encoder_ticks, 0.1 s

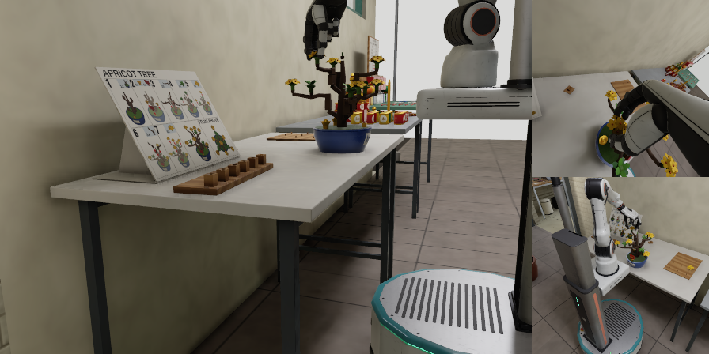R joints -30 -8 126 -63 73 87, 488 96 1051, 5 3 -100, 57 -82 0, 43, tips 20 33 176, 34 96 178, 9 98 178, -15 61 80, -31 59 73. Torso joints 526. Base. Camera 70 1471 945, 39 -90 -19, -92 -39 -2
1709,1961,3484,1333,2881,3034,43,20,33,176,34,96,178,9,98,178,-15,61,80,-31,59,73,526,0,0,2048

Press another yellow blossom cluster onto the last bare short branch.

1709,1961,3484,1334,2881,3034,30,21,36,176,34,95,178,9,97,177,-15,61,80,-30,58,73,526,0,0,2048
